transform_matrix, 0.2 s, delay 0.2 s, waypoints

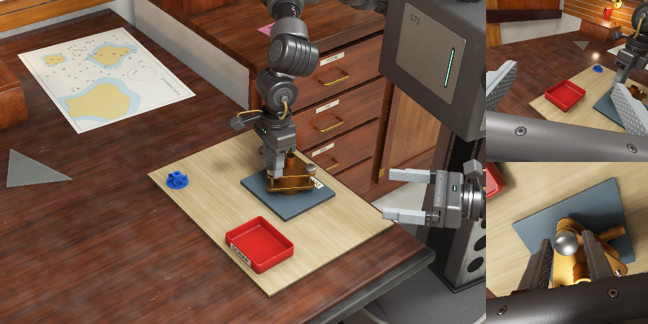R 545 20 101, 0 1 -100, -1 -100 -1, 35. L 481 351 255, 74 -66 -11, -67 -74 -5, 110. Base. Camera 1146 1081 1065, -35 -71 -62, -90 44 1
right matrix: 1.000 -0.006 -0.001 0.545 -0.005 -1.000 0.005 0.020 -0.001 -0.005 -1.000 0.101; gripper: 0.035
left matrix: 0.046 -0.667 0.744 0.481 -0.108 -0.743 -0.660 0.351 0.993 -0.050 -0.106 0.255; gripper: 0.110
base: 0.000 0.000 0.000

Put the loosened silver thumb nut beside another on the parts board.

right matrix: 0.550 -0.835 -0.004 0.545 -0.835 -0.550 0.002 0.020 -0.004 0.002 -1.000 0.101
left matrix: 0.045 -0.667 0.744 0.481 -0.109 -0.743 -0.660 0.351 0.993 -0.051 -0.106 0.256
base: 0.000 0.000 -0.001
